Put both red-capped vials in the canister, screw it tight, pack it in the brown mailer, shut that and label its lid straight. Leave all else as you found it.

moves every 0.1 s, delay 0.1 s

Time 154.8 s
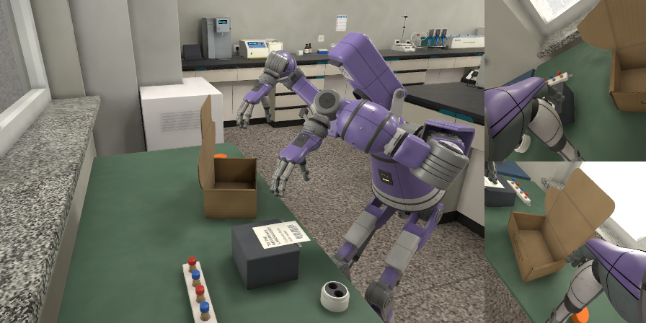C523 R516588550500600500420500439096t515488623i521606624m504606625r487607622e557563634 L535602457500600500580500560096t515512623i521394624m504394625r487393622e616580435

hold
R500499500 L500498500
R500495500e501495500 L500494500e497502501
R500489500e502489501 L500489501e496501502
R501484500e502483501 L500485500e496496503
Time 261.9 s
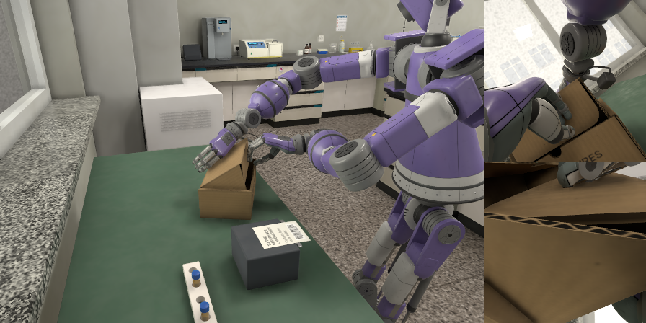C523 R470614515425565505485491402041t516519624i521575625m504575625r487575621e563549573 L512608512432573505573568495010t515467625i521439626m504445624r487439622e567579433

R501503502501501512500 L500500500500500496500
Lm500491503
R500505501500500504500 L500500500m500490503
Li500499500m500490503
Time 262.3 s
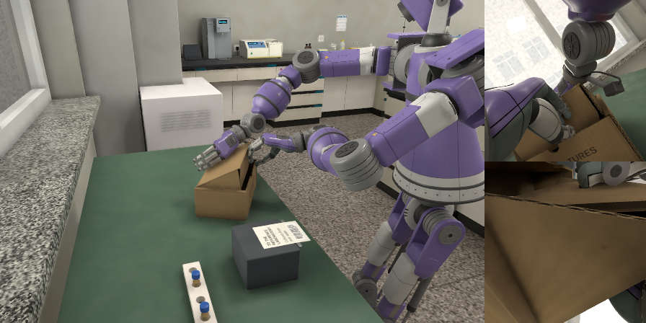C523 R470613515418556506486490401042t515518625i521575625m504575625r487575621e561543571 L513608511436577505577564495011t515467625i521438626m504444624r487439622e567579433

Rt501500500 L499499501i500501500m500490503
Lm500490504
R501505500 Lm500489504
hold
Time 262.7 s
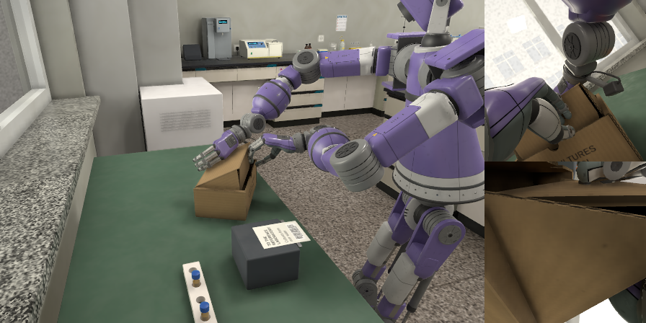C523 R470613515417556506486490401042t515518625i521575625m504575625r487575621e561544571 L513609511436577505577564495012t515467625i521439626m504442625r487439622e567579432

L501499500i500501500
L505499500
R501504500500501501500 L510500496499500501500m500491502
R501503501500502500500 L515501491499499502500
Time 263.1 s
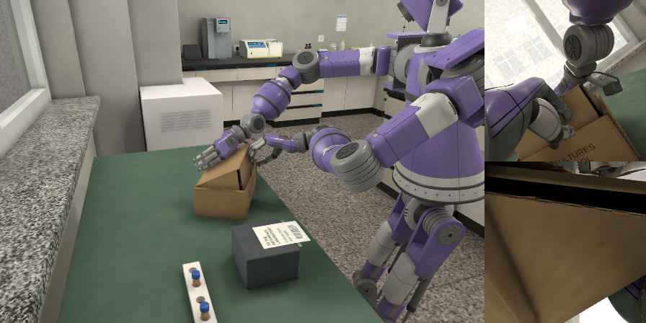C523 R470614515417556506486490401042t515518625i521575625m504575625r487575621e561544571 L515608511436577505577564495013t515467625i521440626m504438626r487439622e568580432

R500496502499504495500 L520503481500498504500e507503485
R501489502498506488500 L522504469500497506500m500505499e510503477
R509480495497506482500t500501500 L521505457499495509500m500508498e515504469
R521476487497504478500t499500500 L520507449498494511500e519504466
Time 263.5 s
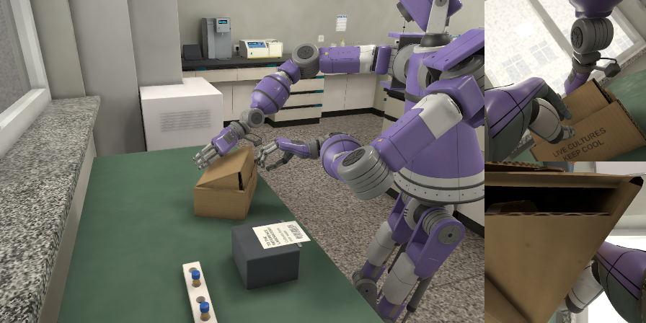C523 R471612516426566510479491403042t516518625i521575625m504575625r487575621e560538570 L523609501431572502572569497015t515467625i521440626m504434627r487439622e571581426

R531473482497501476500 L519507447498493512500e521502465
R535473480497499476500t499500500 L519508447499493511500e526504466
R536473479497499476500e506474501 L519507447499493511500e536508464
R536474478497499476500e505486505 L519507447499493512500e542509465
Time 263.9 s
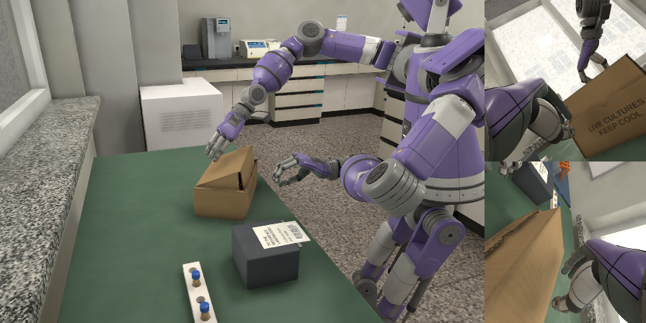C523 R485601508452588507475494403042t515518625i521575625m504575625r487575621e561520566 L531612478420559493559580502012t515467625i521440626m504439626r487439622e580582411

R531483482498499480500e503497506 L519507446498493512500e543506468
R526496486498499485500e500505505 L518508446498493512500e540501471
R519511492499500491500e499511505 L518508446499493512500e537498475
R514521496e498516505 L518508447499493512500e537497478
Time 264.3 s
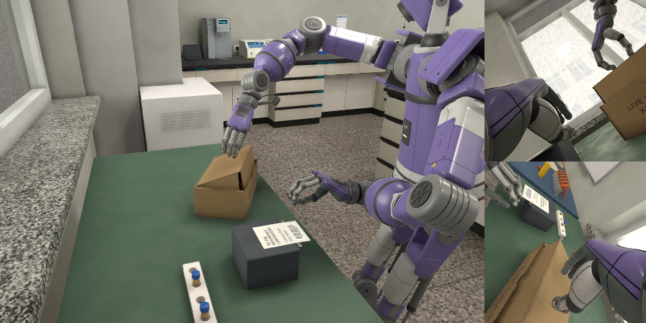C523 R499596501476597504475498403042t515518625i521575625m504575625r487575621e562517568 L538614455412544484544590505012t515467625i521440626m504439626r487439622e598584397

R510527498e497517503 L517507450499493511500e536498483
R507528499e497515499 L516506454498494511500e530498487
R505525499i501501500e497512497 L513505463499495509500e523498491
R502519499e497510497 L508503475499497506500e517500495
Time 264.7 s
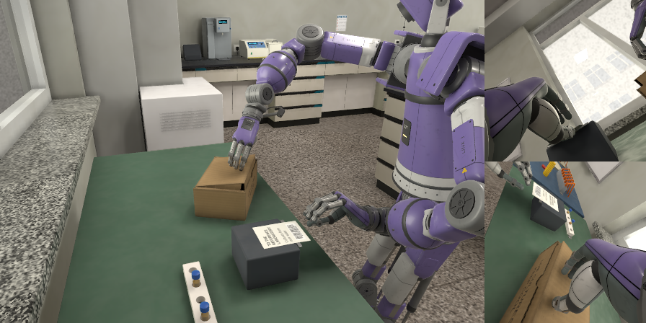C523 R503607500478597504475498403042t515518625i520575625m504575625r487575621e561523569 L546616434408529475528596507012t515467625i521440626m504439626r487439622e612583389

R501514500e498508498 L504502487e510501498
R500509501e499506499 L501501496500499500500
R500504500e500502499
Re500501500
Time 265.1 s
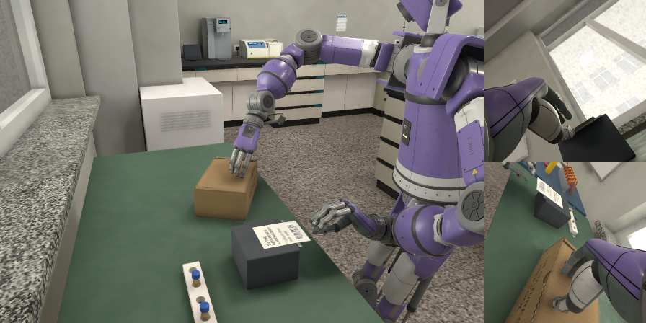C523 R503612500478597504475498403042t515518625i521575625m504575625r487575621e560526568 L547616429407526473525597507012t515467625i521440626m504439626r487439622e617583387

hold
Ri500501500
hold
R500499501 L497501499
R500496501 L493502498
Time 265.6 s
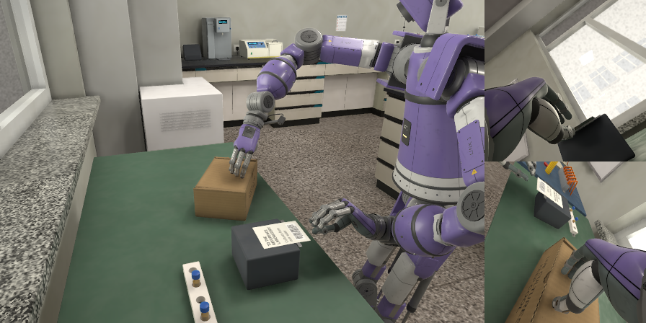C523 R504612500478597504475498403042t515518625i521575625m504575625r487575621e560526568 L547617429407526473525596507012t515467625i521440626m504439626r487439622e617583387

R498490506 L488502496
R495486512 L485501495
R491486524i500499500e507500519 L484501496
R487487535e509505524 L486501497
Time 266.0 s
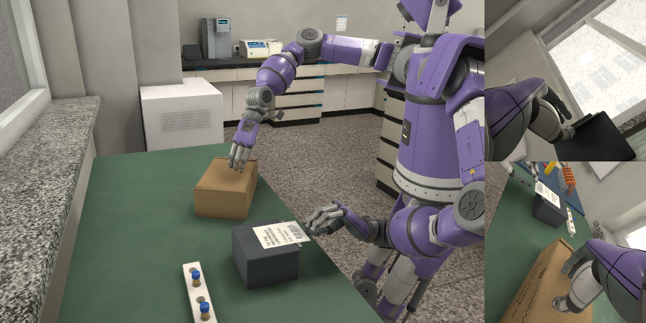C523 R502608503478597504475498403043t515518625i521576625m504575625r487575621e561525571 L542617427407526473525597507012t515467625i521440626m504439626r487439622e616583388

R485489542e511509527 L490500497
R484490546500501500500e511511526 L493499498
R485492545e510511522 L496500499
R485492542e509509517 L498500499
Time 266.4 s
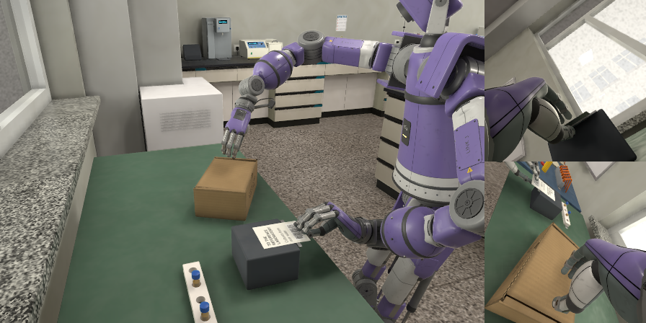C523 R496603521478597504474498403042t515518625i521575625m504575625r487575621e565528582 L538617426407526473525596507012t515467625i521440626m504439626r487439622e614583388

R488494532e506507510
R492497521e503504505
R496498510
hold
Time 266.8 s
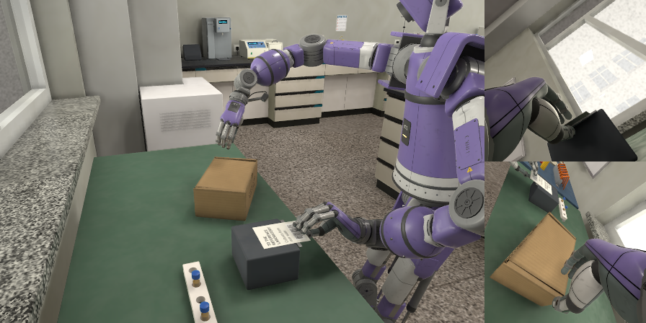C523 R492601534478597504474498403042t515518625i521575625m504575625r487575621e568531587 L537617426407526473525596507012t515467625i521440626m504439626r487439622e614582388

R500499500500501500500
R500500500
hold
Rt500502500i500499500m500498500r500499500 Lt500498500i500503500m500503500r500502500
Rt500504500i500498500m500499500r500498500 Lt500495500i500507500m500506500r500506500
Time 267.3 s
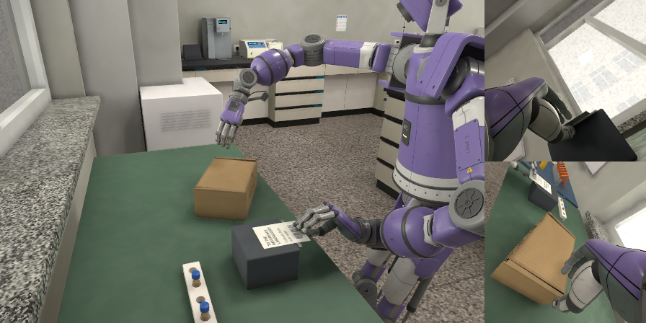C523 R492601534478597504474498404042t515518625i521575625m504575625r487575621e568531587 L537617426407526473525596507012t515467625i521440626m504439626r487439622e614583388

Rt500501500i500499500r500499500 Lt500495500
Rt500505499i500498500m500499500r500498500 Lt500495499i500507499m500506499r500506500
Rt500501500i500499500m500498500 Lt500495499m500506499r500505500
Lt500495500i500502500
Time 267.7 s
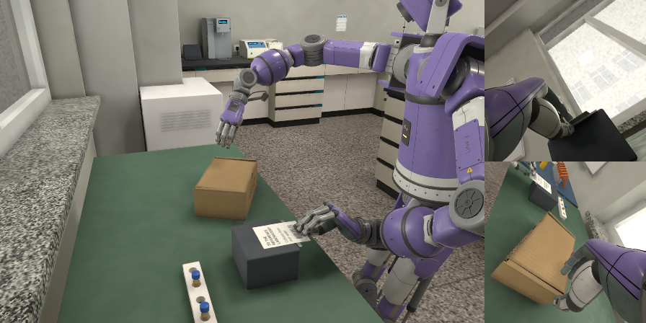C523 R492601534478597504474498404038t515521624i521573625m504574625r487574621e568531587 L537617426407526473525596507001t515462625i521446626m504445626r487445622e614583388

Rt500498500 Lm500500499
Rt500499500 Lt501494498i499505498m500502499r501505499
Lt501487494i499510496m501505497
Lt502480491i499514494m501508497r501505498
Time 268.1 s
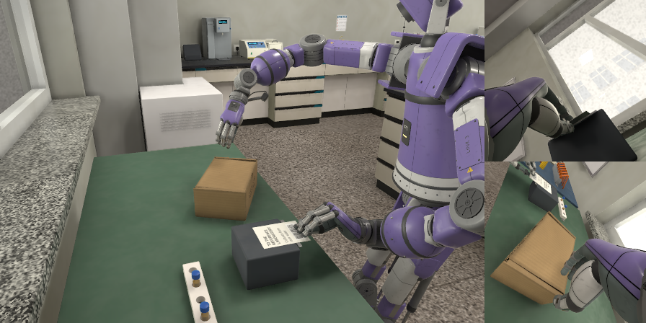C523 R492601534478597504474498404037t515521624i521573625m504572625r487573621e568531587 L537617426407526473525596507000t515461625i521447626m504447625r487448622e614583388

Lt502478490
L501500500
L501498501t502479491
L501494501
